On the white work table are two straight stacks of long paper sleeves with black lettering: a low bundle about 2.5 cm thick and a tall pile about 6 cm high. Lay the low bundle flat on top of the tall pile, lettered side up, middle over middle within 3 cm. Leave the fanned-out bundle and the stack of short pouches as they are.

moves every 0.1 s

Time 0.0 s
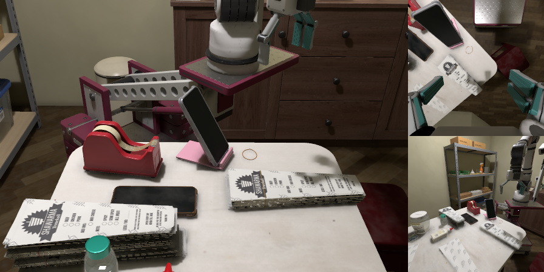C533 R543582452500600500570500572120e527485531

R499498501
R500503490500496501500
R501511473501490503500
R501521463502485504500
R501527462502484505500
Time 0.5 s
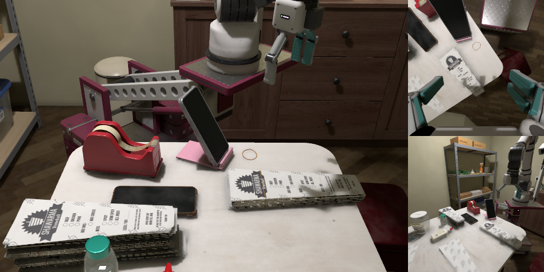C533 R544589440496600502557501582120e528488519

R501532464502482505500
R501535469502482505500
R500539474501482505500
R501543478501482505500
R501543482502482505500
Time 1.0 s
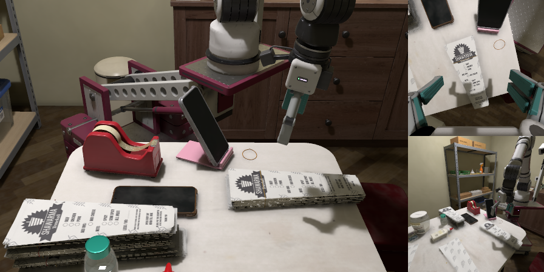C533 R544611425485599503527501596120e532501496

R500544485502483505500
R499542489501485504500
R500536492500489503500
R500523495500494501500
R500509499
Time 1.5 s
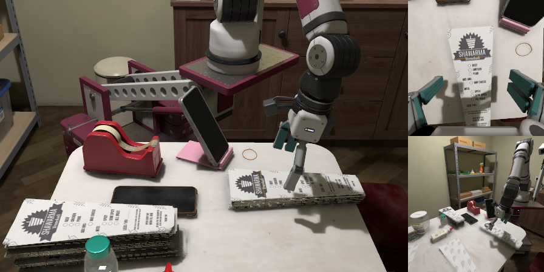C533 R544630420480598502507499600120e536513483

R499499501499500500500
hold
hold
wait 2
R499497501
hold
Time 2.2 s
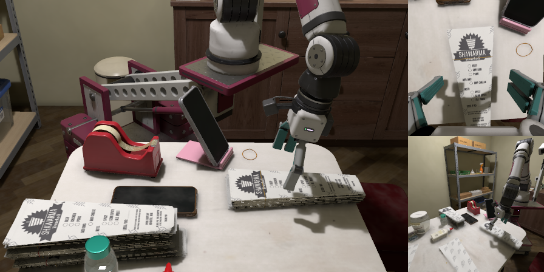C533 R544629420479598501507500600120e536512483

hold
hold
R505508499
R510519497500499500500
R509522497
R504517499
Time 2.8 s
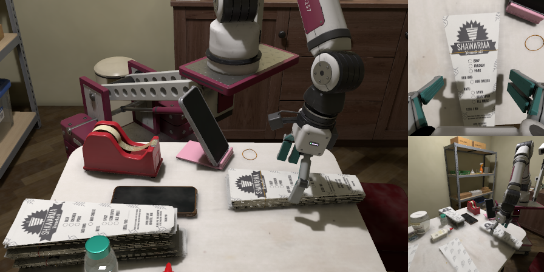C533 R547637419479598502506500600120e538517480

R501508500
R500502501500500500500
hold
R500498501500500500460
hold
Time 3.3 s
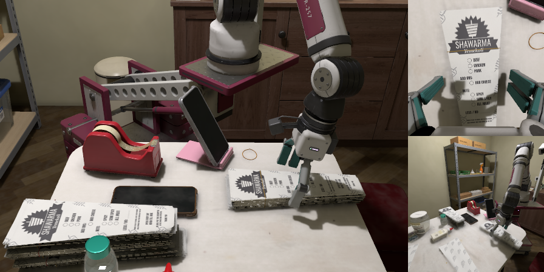C533 R548639419479598502506500600118e539518478

hold
R499498500
hold
hold
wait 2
R500483501
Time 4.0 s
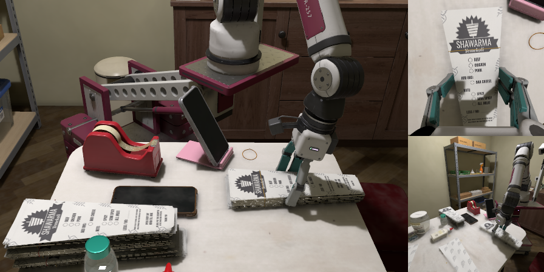C533 R548639419479598502506500600085e539518478

R500466501
R499452501
R496449500
R486455496
R477467492
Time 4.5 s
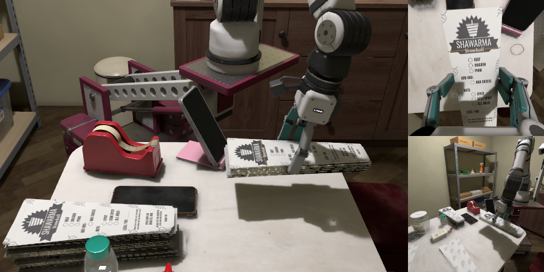C533 R545617418479598501506500600085e535509487

R482482494
R493493499
hold
R500497501
R498497500
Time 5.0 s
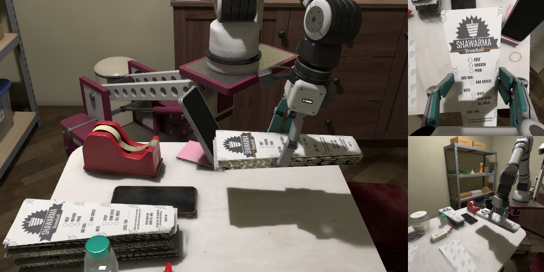C533 R541613416479598502506500600085e532507488

R483498494
R467498488
R456498484
R451498483
R449498483
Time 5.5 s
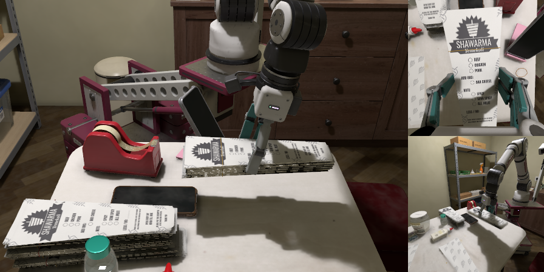C533 R526613410479598502506499600085e525510484

R450498483
R449498482
R449498482
R449498482499499500500
R450498482
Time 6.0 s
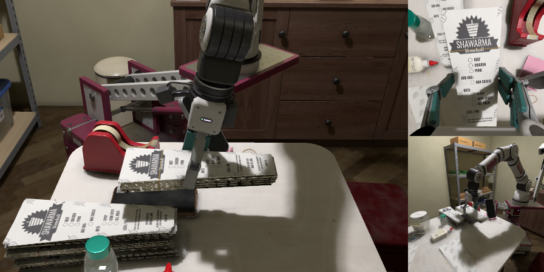C533 R496613399480598502506500600085e512518479

R450497482
R450497483
R451498483
R451499482
R454503483
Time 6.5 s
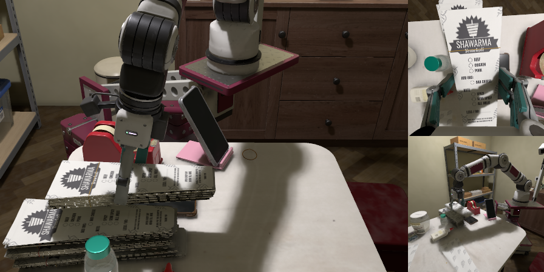C533 R469613388480598501505500600085e499532471

R459509486
R471516491
R484520495
R493518498
R497513499
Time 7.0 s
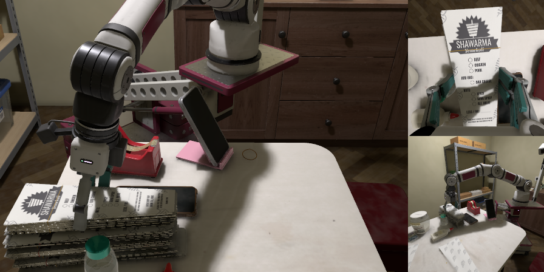C533 R455623383480598501505500600085e492548466

R500504500
hold
R500499502500499500500
hold
hold
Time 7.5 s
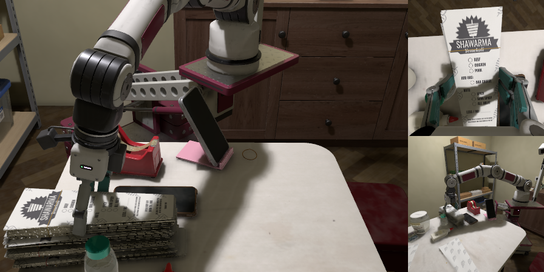C533 R455624383479598501505500600085e492549466

R500499501500500500515
hold
hold
hold
R500495501
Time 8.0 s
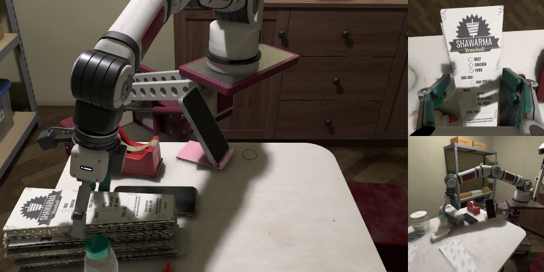C533 R455624383479598501505500600100e492549466

R500484501
R501472502
R502461504
R503458508500500500520
R507460518
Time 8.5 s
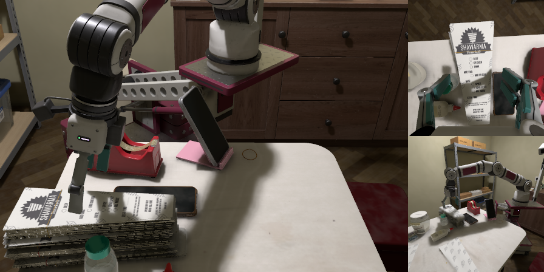C533 R456610384479598501505500600100e493542468

R511465528
R512471530e504454528
R510477526
R506486517
hold
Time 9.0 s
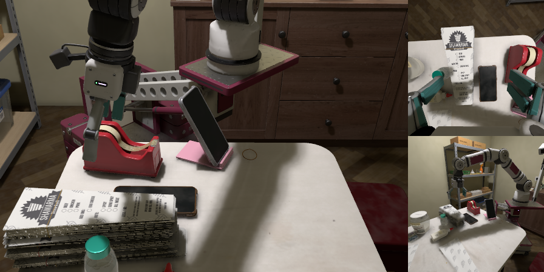C533 R461597397479598500504501600120e496521480

hold
hold
R500497501
hold
hold
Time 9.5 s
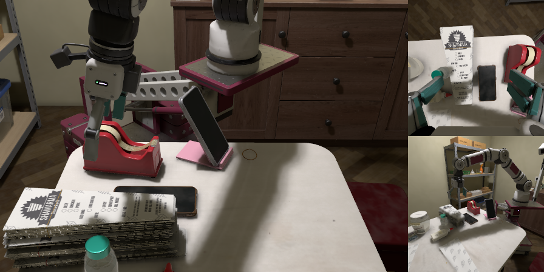C533 R461597397479598501505500600120e496521480

hold
hold
hold
hold
hold
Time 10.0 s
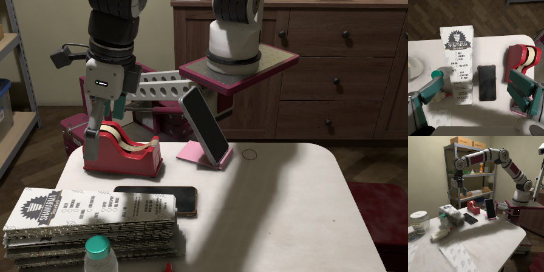C533 R461597397479598501505500600120e496521480

hold
hold
hold
hold
hold
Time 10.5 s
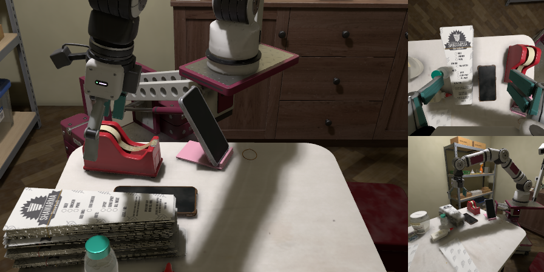C533 R461597397479598501505500600120e496521480

done
